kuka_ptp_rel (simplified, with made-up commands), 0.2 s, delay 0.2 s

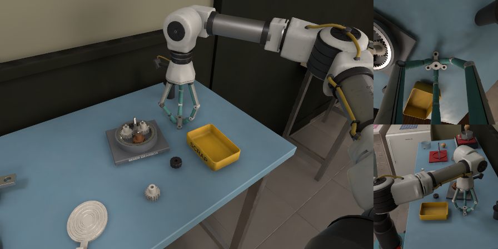R joints 108 38 -103 76 -78 90 -52, 618 -180 17, 0 0 -100, -3 -100 0, 22, tips 0 -17 199, 15 9 199, -16 10 199. Torso joints 330. Camera 56 133 521, 66 -40 -63, -49 -87 4

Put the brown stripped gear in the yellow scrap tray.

PTP_REL {A1 2.52, A2 -0.90, A3 1.02, A4 -1.64, A5 1.45, A6 3.30, A7 2.08}
GRIP(30.2)
SET_thumb({thumb_x 0.0, thumb_y -1.0, thumb_z 0.0})
